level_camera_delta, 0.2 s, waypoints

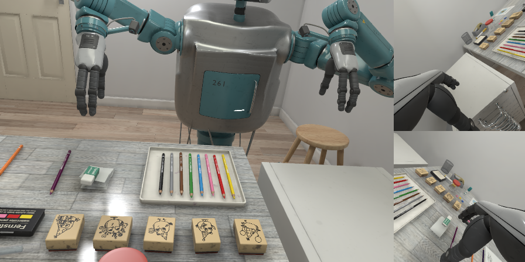R -198 229 604, 0 100 0, 6 0 -100, 86, tips 15 -3 125, 21 97 126, 4 98 126. L 362 213 714, 0 100 0, -5 0 100, 96, tips 15 12 123, 21 -106 124, 4 -106 125. Camera 380, 4 42 91, 100 -9 0

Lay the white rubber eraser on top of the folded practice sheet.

done
